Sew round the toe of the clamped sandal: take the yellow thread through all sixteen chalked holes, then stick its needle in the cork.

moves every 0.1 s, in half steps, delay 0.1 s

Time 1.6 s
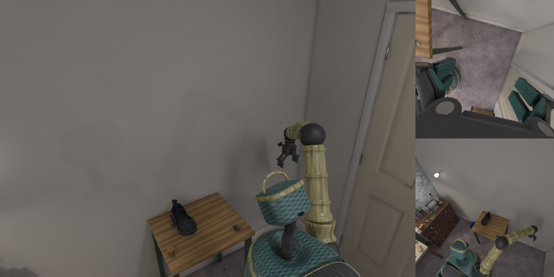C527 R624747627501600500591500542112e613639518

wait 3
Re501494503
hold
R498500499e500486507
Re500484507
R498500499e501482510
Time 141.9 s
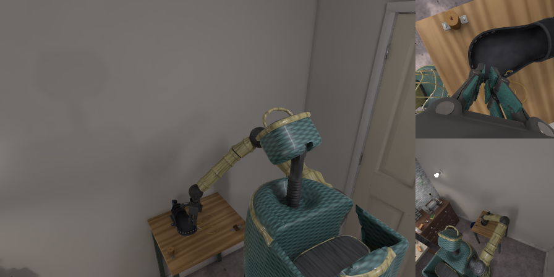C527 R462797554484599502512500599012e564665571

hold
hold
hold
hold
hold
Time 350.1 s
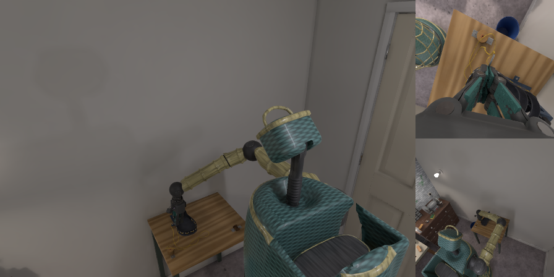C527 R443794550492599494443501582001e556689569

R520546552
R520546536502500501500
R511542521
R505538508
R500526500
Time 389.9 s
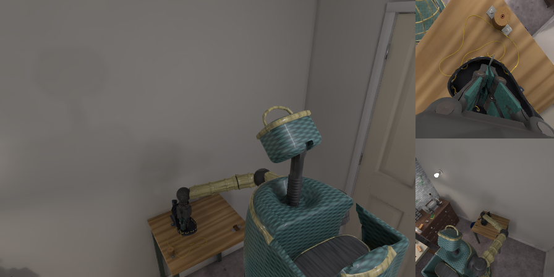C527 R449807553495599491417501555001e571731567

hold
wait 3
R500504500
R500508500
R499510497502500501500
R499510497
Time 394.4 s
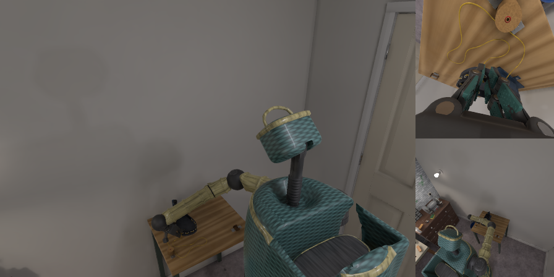C527 R441806540531582548416500555012e530717547

R500500500
hold
hold
hold
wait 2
R500490500495500501500
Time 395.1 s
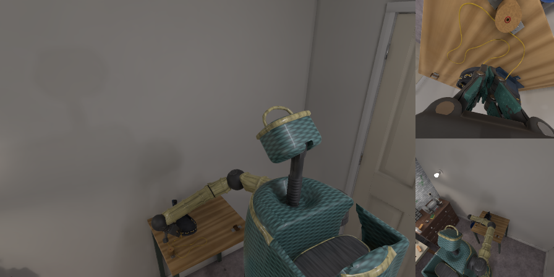C527 R441806540531582548416500555001e530717547

R500478500490500505500
R502460501481500512500
R502448501475500518500
R502442501470500519500
R498446496470500519500
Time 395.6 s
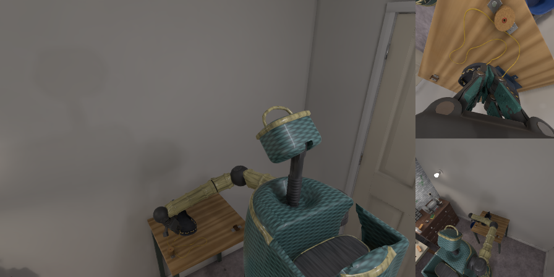C527 R441797540523591535416500555001e540714556

R488460486469500521500e546512528
R480476476469500521500e539528517
R478488470467500520500
R476492469469500521500
R476494467469500521500
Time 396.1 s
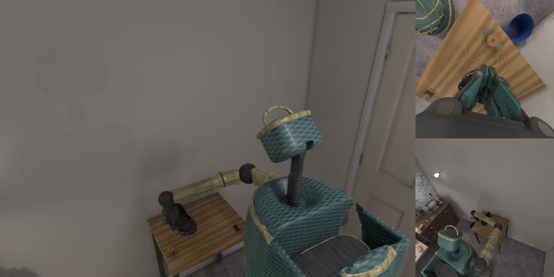C527 R437789535505600507416501555001e550720561

R478496468469500521500
R478502468469500521500
R476510469469500521500
R481524474476500516500
R487536483484500511500
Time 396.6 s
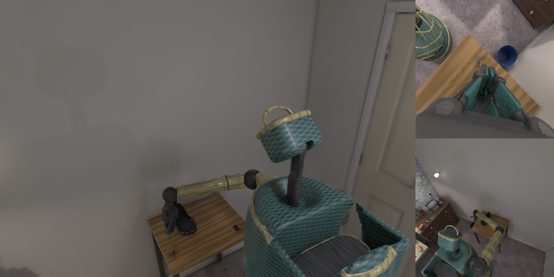C527 R430790526486597478416501554001e556731560

R489544487490500508500
R492546490494500506500
R494544491496500502500
R496540491496500502500e504532486
R497530493
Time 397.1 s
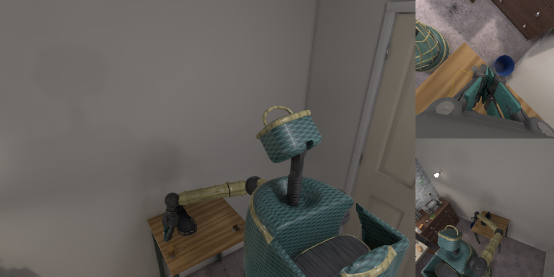C527 R428801523482594472416501554001e557740556

R498518496
R498508499
R501504498499500502500
R501500498
hold
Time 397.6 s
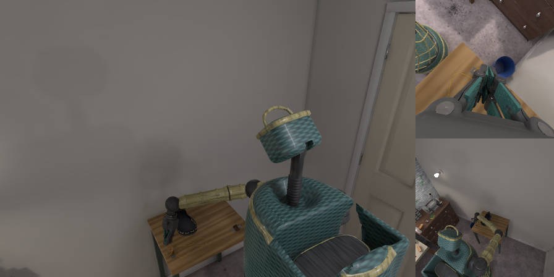C527 R428805522481594471416500554001e558742555

hold
hold
R498502499
R497506501501500498500
R499508502
R500506500
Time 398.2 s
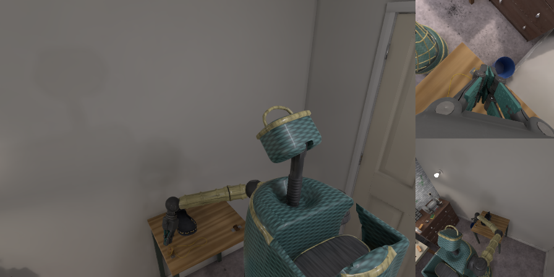C527 R427806522482594471416501554001e557742555

R500506500
R500506500
R500508500
R498508499
R500508500
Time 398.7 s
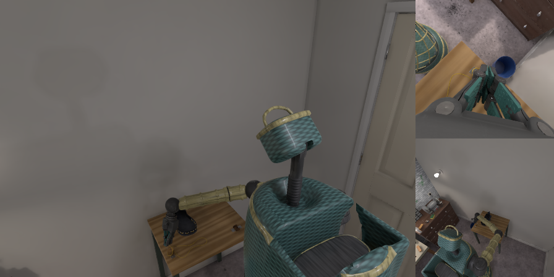C527 R427807522482594471416500554001e557743554

R501510498
R501510498
R500510500
R500510500
R501510498
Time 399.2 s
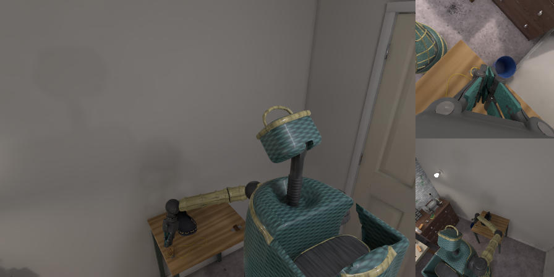C527 R427810523482594471416501554001e557744554

R499508497
R500508500
R498510499
R498512499
R500500500
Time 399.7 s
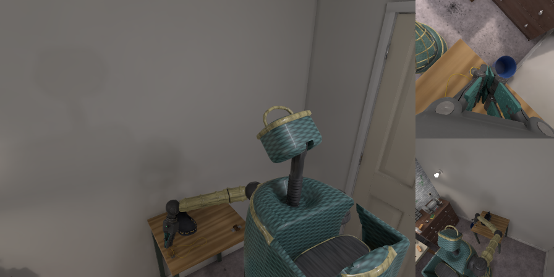C527 R427811522482594471416500554001e556744554

hold
hold
hold
R498500499
hold
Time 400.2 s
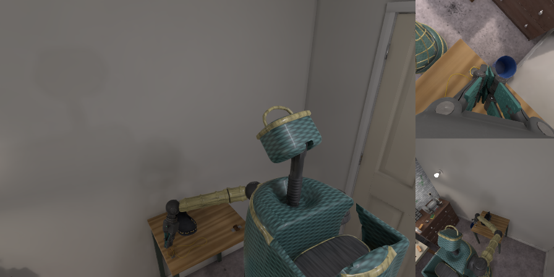C527 R427811523482594471416500554001e557744554

R498500499500500500518
hold
hold
hold
hold
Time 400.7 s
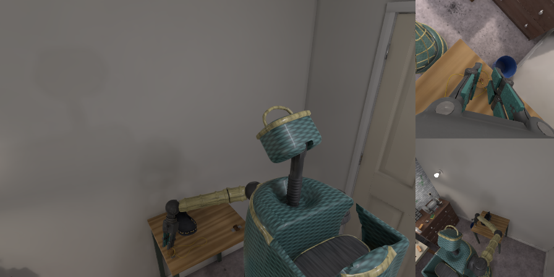C527 R427811522482594471416501554024e556744554

R501498498
R501492498
R500482500
R500470500500500500526
R498456496
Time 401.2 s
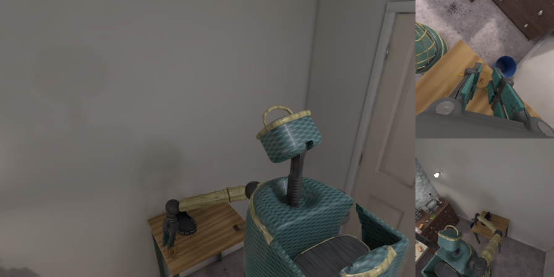C527 R427807522482594471416500554024e557743555

R493442489
R488436481
R486436477
R487448483
R492468486
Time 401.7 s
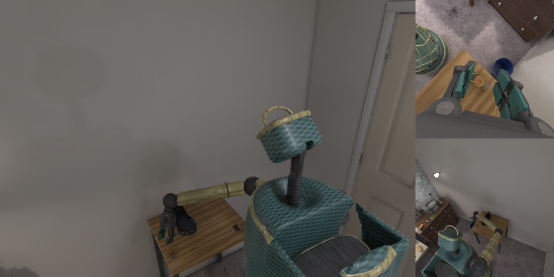C527 R424792518482594471416500554050e553735557

R495484492
hold
R500498500
hold
hold
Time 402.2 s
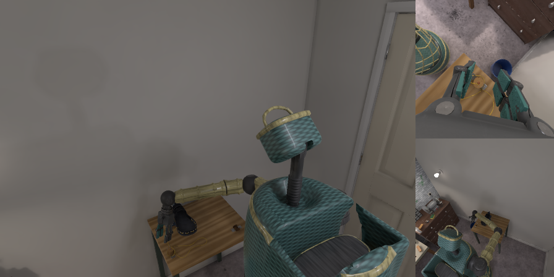C527 R424790517482594471416500554050e553734557

hold
hold
hold
hold
hold
